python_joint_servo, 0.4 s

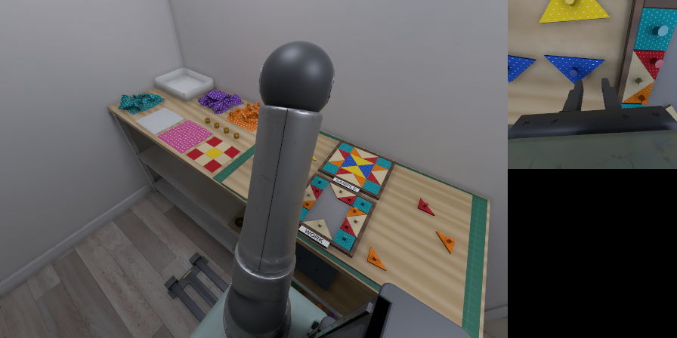R joints 67 24 -2 117 1 39 13, 204 -414 879, 0 0 -100, -99 -14 0, 30. Torso joints 474. Base. Camera -18 87 1486, 43 -54 -72, -79 -62 0
arm.servo_j([1.162, 0.415, -0.037, 2.039, 0.019, 0.688, 0.225])
arm.gripper.move(0.030)
torso.move(0.474)
base.move(0.000, 0.000, 0.000)

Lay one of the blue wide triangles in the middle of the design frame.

arm.servo_j([1.117, 0.480, -0.025, 1.957, 0.013, 0.707, 0.245])
